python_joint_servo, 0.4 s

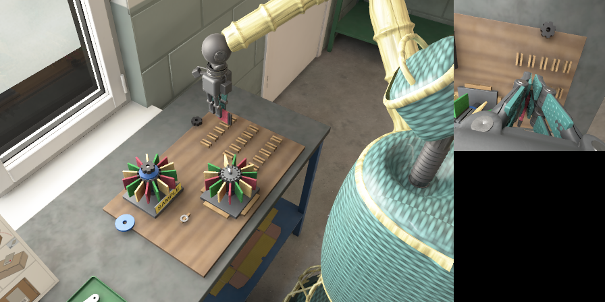R joints 140 29 42 110 -53 -64 59, 683 -125 168, 1 -1 -100, -11 -99 0, 6. Torso joints 446. Camera 60 681 1046, 40 -56 -73, -81 -59 0
arm.servo_j([2.442, 0.515, 0.729, 1.918, -0.927, -1.110, 1.038])
arm.gripper.move(0.006)
torso.move(0.446)

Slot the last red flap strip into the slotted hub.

arm.servo_j([2.496, 0.384, 0.780, 2.013, -0.839, -1.026, 1.332])
arm.gripper.move(0.000)
torso.move(0.447)
